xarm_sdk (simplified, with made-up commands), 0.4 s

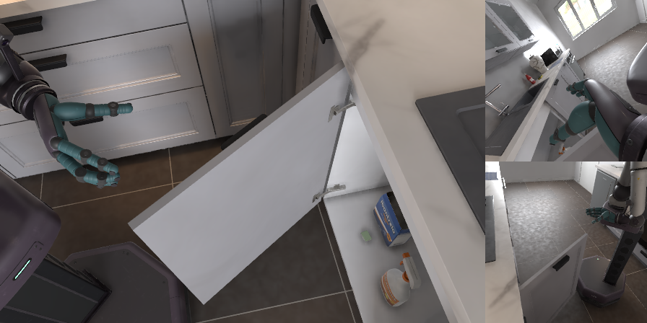R 179 314 1052, 81 52 -27, 55 -83 5, 96, tips 15 -12 123, 21 106 124, 4 106 125, -13 107 122, -28 104 102. Camera 544 177 1521, -34 37 -87, 82 56 -8
arm.set_servo_cartesian([179.3, 313.8, 1052.2, 168.4, -74.2, 44.6])
arm.set_gripper_position(850)
arm.move_thumb(14.9, -12.0, 123.1)
arm.move_index(21.1, 105.6, 124.2)
arm.move_middle(3.9, 106.3, 125.3)
arm.move_ring(-12.6, 106.7, 121.6)
arm.move_little(-28.2, 104.3, 102.2)

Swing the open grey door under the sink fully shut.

arm.set_servo_cartesian([125.9, 364.7, 964.0, 163.6, -56.0, 60.1])
